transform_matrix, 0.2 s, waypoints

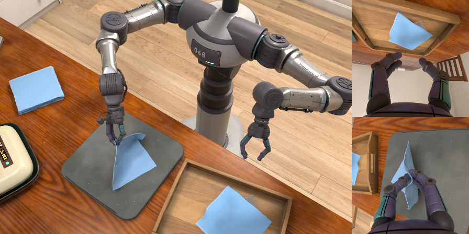R 501 -58 120, 48 38 -79, 27 -92 -28, 0, tips 0 -4 98, 8 3 98, -8 4 98. L 343 301 176, 54 20 -82, -34 94 0, 26, tips 0 19 96, 8 -18 97, -8 -18 97. Camera 820 400 1011, -45 -34 -82, -58 81 -1
right matrix: 0.836 0.271 0.477 0.501 0.083 -0.922 0.379 -0.058 0.543 -0.277 -0.793 0.120; gripper: 0.000; thumb: 0.000 -0.004 0.098; index: 0.008 0.003 0.098; middle: -0.008 0.004 0.098
left matrix: -0.768 -0.342 0.541 0.343 -0.277 0.940 0.201 0.301 -0.577 0.004 -0.816 0.176; gripper: 0.026; thumb: 0.000 0.019 0.096; index: 0.008 -0.018 0.097; middle: -0.008 -0.018 0.097

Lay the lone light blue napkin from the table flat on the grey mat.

right matrix: 0.844 0.274 0.461 0.508 0.062 -0.903 0.424 -0.078 0.533 -0.330 -0.780 0.100; thumb: 0.000 0.001 0.095; index: 0.008 -0.001 0.097; middle: -0.008 0.000 0.097
left matrix: -0.768 -0.344 0.540 0.344 -0.276 0.939 0.206 0.301 -0.578 0.009 -0.816 0.176; index: 0.008 -0.019 0.096
